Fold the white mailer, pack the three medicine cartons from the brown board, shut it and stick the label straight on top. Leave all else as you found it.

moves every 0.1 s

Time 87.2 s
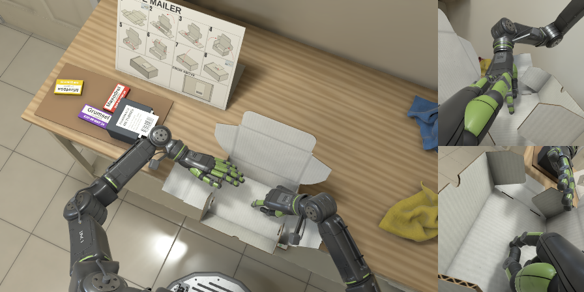C567 R544809328499600496416502553000t533578595i529610621m505540564r490538558l478538554e597771252 L495802340531574441409542505030t555396574i526357597m504347602r482355598l460377585e412769316

L496508488504500498500
Ri498494502 L497508493503500498500
L499505496l500501501
hold
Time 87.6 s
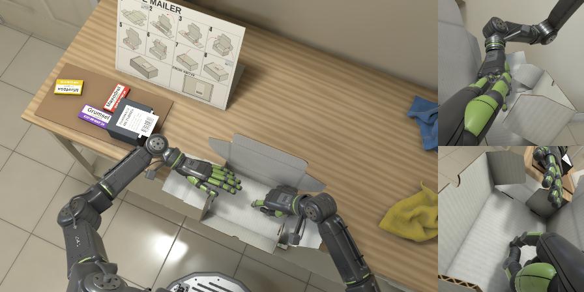C567 R544809328499600496416502553000t533578595i529610621m505540564r490538558l478538554e597771252 L494805337534576445411545507030t555396574i526357597m504347602r482355598l461378585e409771312

Ll499501502
Ll499501501
R501503498
R500490498
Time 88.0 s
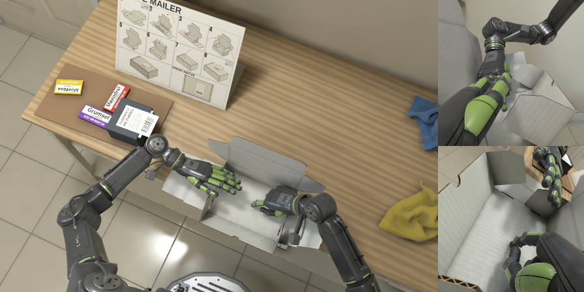C567 R544809328500600496416502553000t533578595i529610621m505540564r490538558l478538554e597771252 L494805337534576445411545507030t555396574i526357597m504347602r482355598l461378586e409771312

R499475498 Ll498500500
R499464498501500499500i501500500
R499463495503501501500i502504499 Ll498501501
R501465491508501504500i502505498
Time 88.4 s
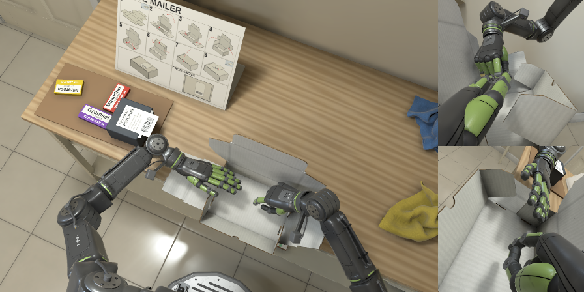C567 R544796327501600497416502554000t533578595i528606623m505540564r490538558l478538554e600767254 L494805337534576445411545507030t555396574i526357597m504347602r482355598l460377585e409771312

R502468488513501508500
R502479485514502510500
R502490482514503510500i500501500
R500499481514503510500
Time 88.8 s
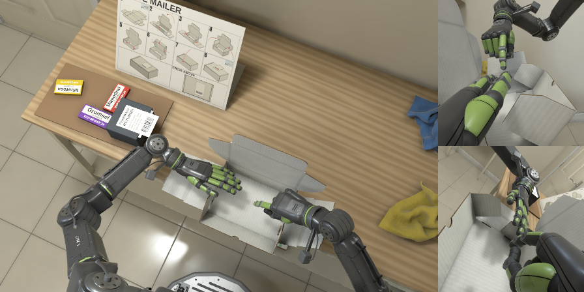C567 R544787321488598518419480555000t533578595i529610621m505540564r490538558l478538554e605768240 L494805337534576445411545507030t555396574i526357597m504347602r482355598l460378585e409771312

R498505479514504510500
R497508477513505511500
R495509476513504511500
R494509476514504511500
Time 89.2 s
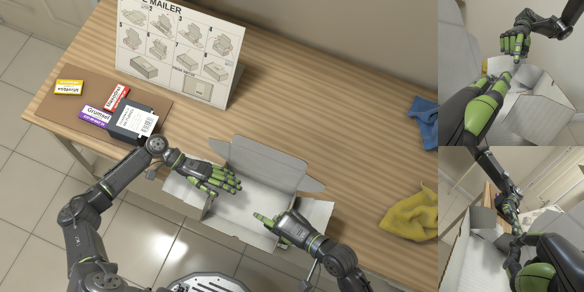C567 R542789313475589539427457553000t533578595i529610621m505540564r490538558l478538554e606771217 L494805337534576445411545507030t555396574i526357597m504347602r482355598l460378585e409771312

R493508475514504511500
R492507476513504511500
R491507477513505511500e485503459
R490509476513508510500e466516452
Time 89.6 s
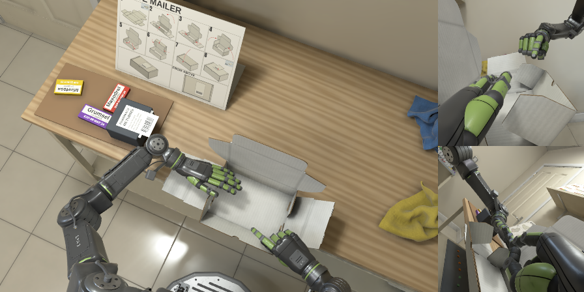C567 R539792303464574557440435546000t533578595i529610621m505540564r490538558l478538554e603770198 L494805337534576445411545507030t555396574i526357597m504347602r482355598l460377585e409771312

R489512474512510508500e442526445
R488515473511511507500
R487519474511512507500 Ll499500501
R489522480511513507500 L500501500499500501500
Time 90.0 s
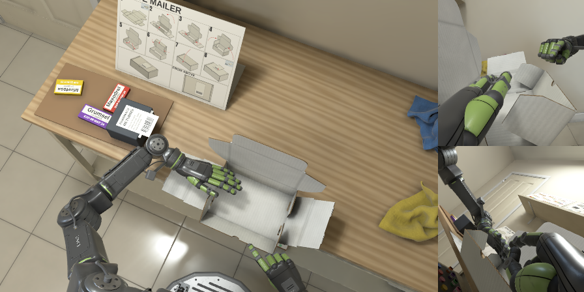C567 R535798293467560572454422543000t533578595i529610621m505540564r490538558l478538554e569781173 L494805337534576445411545507030t555396574i526357597m504347602r482355598l460377585e409771312

R490524488511513506500
R491528497509514502500 Ll499501501
R493530505506515500500
R498523513503510499500
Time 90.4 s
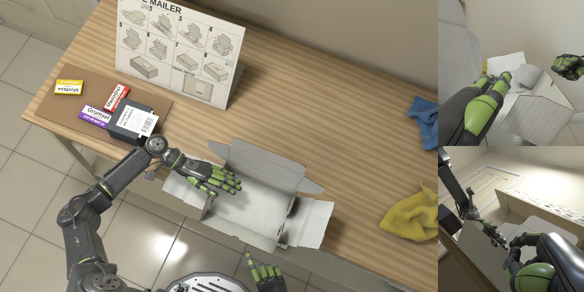C567 R532811289483546587470413540000t533578595i529610621m505540564r490538558l478538554e533784172 L494805337534576445411545507030t555396574i526357597m504347602r482355598l460377585e409771313

R502512519501504499500
R503500519e505510513 Ll499501501
R502491517e509506507 Ll499501500
R501488514e510505505 Ll499501501
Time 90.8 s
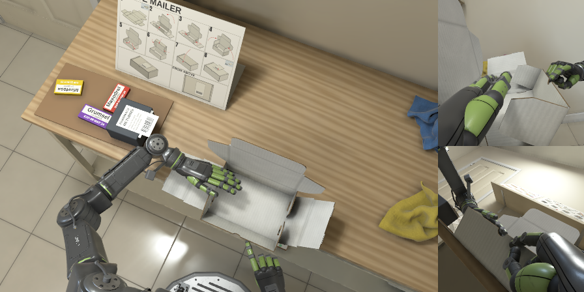C567 R532812297487545588470413540000t533578595i529610622m505540564r490538558l478538554e532788178 L494805337534576445411545507030t555396574i526357597m504347602r482355598l460377586e409771312

R499489513499500499500e511505505 Ll499500500
R498491514e515506505
R497493514498500500500 L501503500499500501500l499500499
R496494514498499500500 L502506501505500499500l499501499
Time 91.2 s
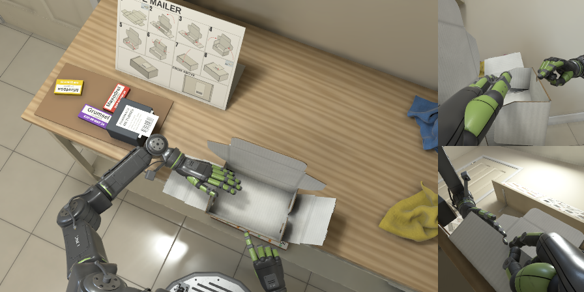C567 R531808303487547587470414542000t533578595i529609622m505540564r490538558l478538554e538790180 L494805337534577446411545508030t555396574i526357597m504347602r482355598l460376585e409771312

R496496513 L502510503510500496500l499501500
R498498508 L502512504512500495500l498501500e497502496
R499499502499500500500i499500500 L503512505513500495500l498501499
L504513506513500495500l498500498
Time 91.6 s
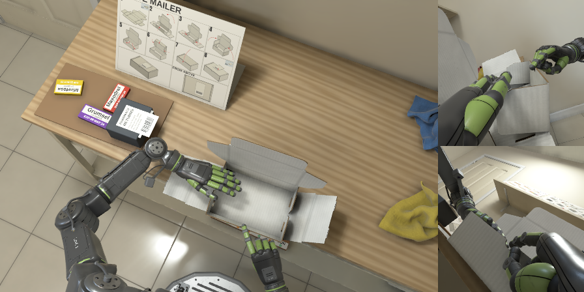C567 R530807307486548587469415542000t533578595i529610621m505540564r490538558l478538554e541792183 L495809339541583461415550517030t555396574i526357597m504347602r482355598l461377586e408772311

L504514507511500496500l498499497
L502511505506500498500t503501500l498499496
L501509501t503502502l497498495
Ll497498495
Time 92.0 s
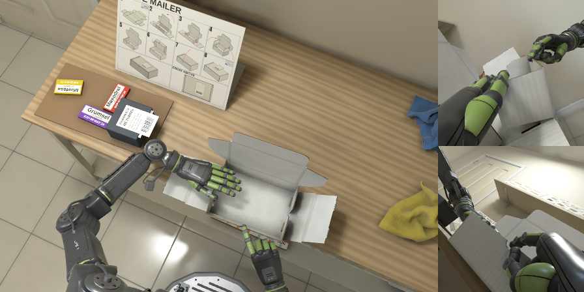C567 R530807306486548586469415543000t533578595i528610621m505540564r490538558l478538554e541792183 L497811342546584471418553523027t554394571i526357597m504347602r482355598l460376584e408773309

L500508499500500502500l498498495
Lt503503504l498498494
hold
R502500501 L501507498t503503505l499498495
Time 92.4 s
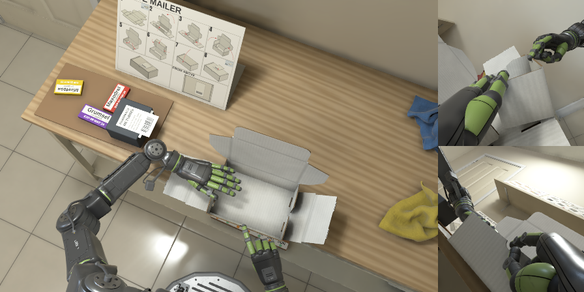C567 R530807307486548586469415543000t533578595i528610621m505540564r490538558l478538554e541792183 L496811342546584471418552523027t553394571i526357597m504347602r482355598l459373580e408774309

R502500501 Ll499500498
Lt503504505l500501500
Ll500502502
Ri501500500 Lt504505505l501501502
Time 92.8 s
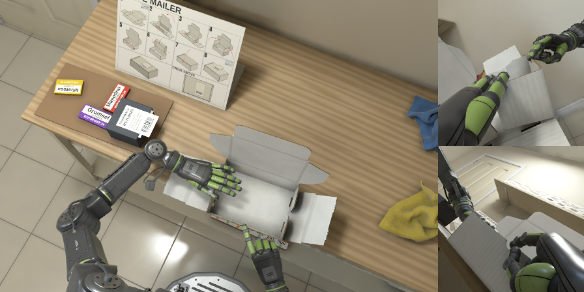C567 R530807307486548586469415543000t533578595i528610621m505540564r490538558l478538554e541792183 L497811342545584470418552522027t552394573i526357597m504347602r482355597l458374577e408774310

Lt506505505l501501503
R498499493 Lr500501500l501502504
R494497481
R503497473500497500500 Lt507506505r500500499l500502504
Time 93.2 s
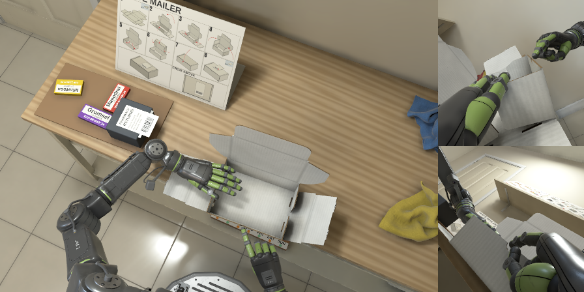C567 R529807303486549586469415543000t533578595i529610621m505540564r490538558l478538554e539790179 L497811342546584470418552522028t553395574i526357597m504347602r482356598l459375580e408773310

R524498471498490500500e537488481 Lt506506505l500502504
R542499474496486501500e561488487 Lt507506505r500499500
R549499479495485501500e564486493 Lt509506503
R550498482494486500500e561483498 Ll500502503
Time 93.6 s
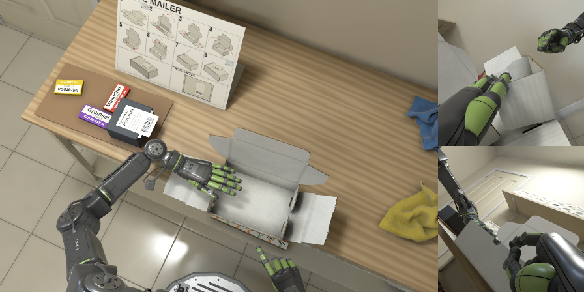C567 R543806291471552580462417540000t533578595i529610621m505540564r490538558l478538554e560784173 L497811342546584470418553522029t554396575i526357597m504347602r482354597l460375582e409773310

R550497483493486499500e558480502 Lr500501501l500502503
R550496485492487498500e553477505 Lt507505503l500502504
R550495488491490498500e547475506 Ll500503504
R550494492489492497500 Ll500504504
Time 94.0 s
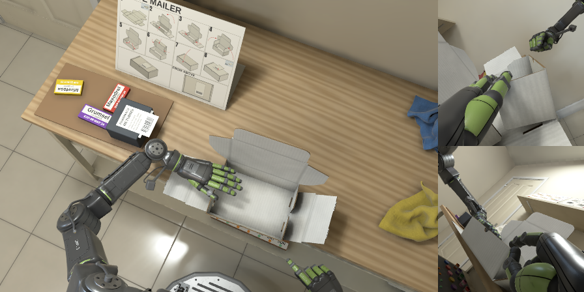C567 R563805285459560568453422541000t533578595i529610621m505540564r490538558l478538554e584774175 L497810342546584470418553522030t556396574i526357597m504347602r482355598l460376584e409773310

R550493496487492495500 Lt506505504l500503504
R542492505486493494500
R529493519485496494500e542473527
R519494532484499493500 Ll500501501
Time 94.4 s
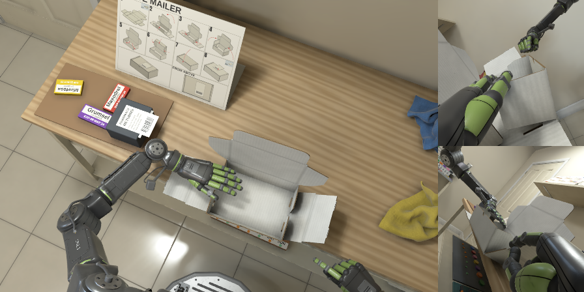C567 R583802286458577548442436551000t533578595i529610621m505540564r490538558l478538554e603762184 L497810342546584470418553522030t557397574i526357597m504347602r482355598l460378586e409773310

R516494540485500493500e527491541
R512495534490501495500e513503534
R505497517495501497500e504504517 Lt504505504
Re500501504 Ll498501500
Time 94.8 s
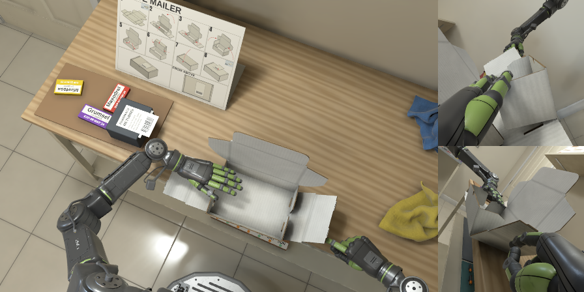C567 R589801299464587535438450561000t533578595i529610621m505540564r490538558l478538554e610760198 L497810342546584471418553523030t557397574i526357597m504347602r482355598l462378587e408773310

Lt505505504l498501500
R498499500501500500500 Lt507506504l498500499
Ri499500500 Ll498500498
Rt500493508i498499501m500499505r500499501 Lt500502505l497500498
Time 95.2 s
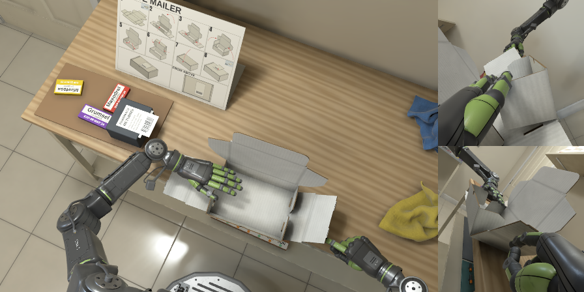C567 R589801298464586535438450561000t533578595i529610621m505540564r490538558l478538554e610760197 L497810342546584471418553523030t557397574i526357597m504347602r482355598l461379588e408773310

Rt497472523i496498502m500500523r500495511l501497505 Lt498501505l497500497
Rt490438531i494497502m499526552r499509546l501497526 Lt497501505l497499497
Rt486428522i494496502m499559555r496540561l498520549 Lt500503504l498499496
Rt485439506m499557535r498569548l493559545 Lt501503504l499500498
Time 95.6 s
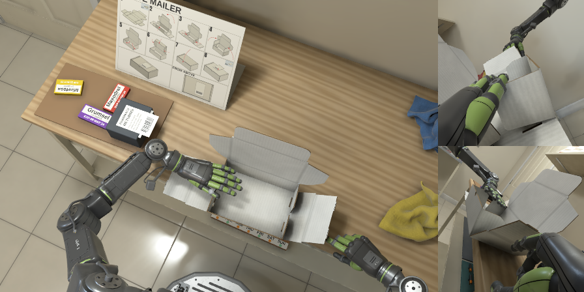C567 R589801299464586535438450560046t525525627i523608623m505562616r489544604l479535583e610760197 L497811342545584470418552522027t549394575i526357597m504347602r482355598l459377584e409773310

Rt490463496m500537509r499557519l493567521 Lt503504504l500501499
Rm500519500l497543499 Lt506504503l500500499
Rr500513497l499518493 Lt507504502l501500500
Rl500507496 Lt508504502
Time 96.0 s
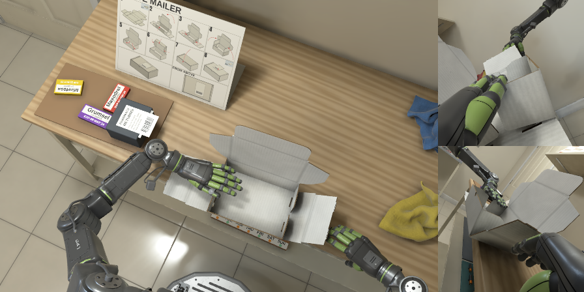C567 R589801299464586535438450560096t515488623i521606624m504605626r488602623l472600605e610760197 L497811342545584470418552522028t547394575i526357597m504347602r482355598l459377582e409773310

Ll500500502
Rr500502500
Lt506503502l500501503
Lt505503502
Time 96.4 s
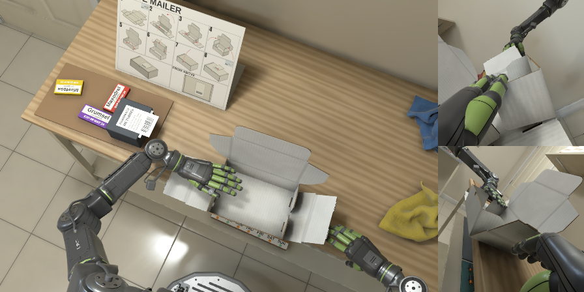C567 R589801299464586535438450560096t515488623i521606624m504606626r488607621l473601604e610760197 L497811342545584470418552522028t549395575i526357597m504347602r482355598l460376582e409773310

hold
hold
R496490512499493499500 Lt505503503l500502502
R492481524498486497500 Lt504503503l500502503
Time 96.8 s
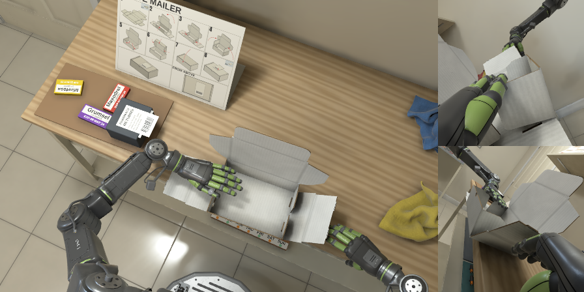C567 R588799300463587533436450558096t515487623i521606624m504606626r488607622l473601604e610761201 L497811342545584470418552522028t549394574i526357597m504347602r482355598l460377584e409773310

R487479527497485495500 Ll500502503
R483480523497486494500 Ll500502503
R479480520497486494500 Lt504502503
R477480519497487494500
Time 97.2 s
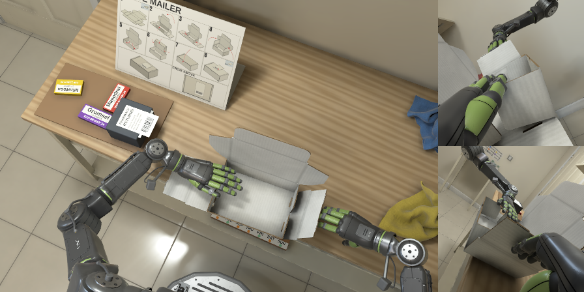C567 R581791311464591520420458544096t515487623i521606624m504606626r488607622l473601604e612763220 L497811342545584470418552522027t548394574i526357597m504347602r482355598l460377585e409773310

R476482518497488495500m500500499
R477485516498489495500
R485491510499494497500m500501499 Lt507505502
R494496503 Lt508505502l500501501
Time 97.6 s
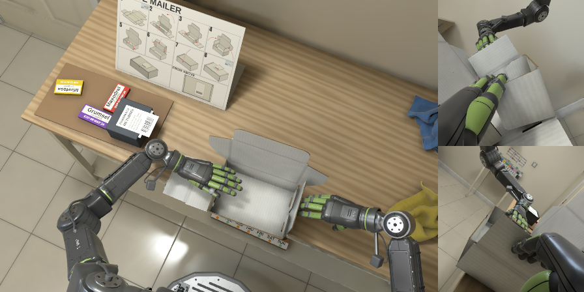C567 R572785317468594512412466533096t515488623i521606624m504605625r488607622l473601604e611762234 L497811342545584471418552523027t548393574i526357597m504347602r482355598l460378586e408773309

R499499499500500500500 Lt509505502
Rm499502500 Lt509505503l499500501
hold
hold
